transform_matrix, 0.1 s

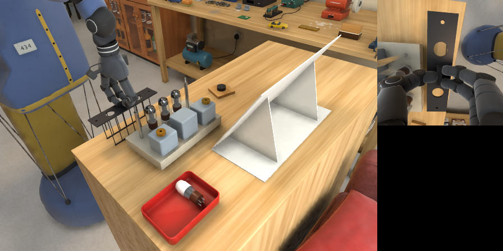R 608 -22 110, 0 0 -100, -99 14 0, 6, tips 0 -16 158, 15 12 159, -15 12 159. Camera 1225 -464 593, -48 60 -63, 81 58 -7
matrix: -0.142 -0.990 -0.003 0.608 -0.990 0.142 0.000 -0.022 0.001 0.003 -1.000 0.110; gripper: 0.006; thumb: 0.000 -0.016 0.158; index: 0.015 0.012 0.159; middle: -0.015 0.012 0.159

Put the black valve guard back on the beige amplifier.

matrix: -0.142 -0.990 -0.003 0.609 -0.990 0.142 0.000 -0.022 0.001 0.003 -1.000 0.113; gripper: 0.000; thumb: 0.000 -0.004 0.150; index: 0.015 0.002 0.154; middle: -0.015 0.001 0.154
